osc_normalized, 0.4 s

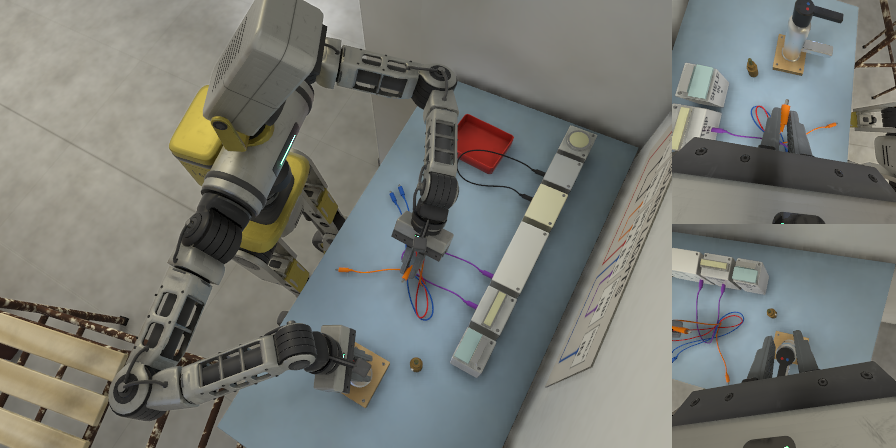R 391 -333 268, 44 12 -89, 26 -97 -1, 27. L 401 -100 208, -11 -57 -82, -98 19 0, 11. Base. Camera 525 -426 1274, -27 32 -91, 92 37 -14

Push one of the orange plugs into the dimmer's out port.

[0.000, 0.000, 0.000, 0.000, 0.000, 0.000, 0.51, 0.251, 0.217, -0.009, 0.000, 0.005, 0.440, 1.00, 0.000, 0.000, 0.000]
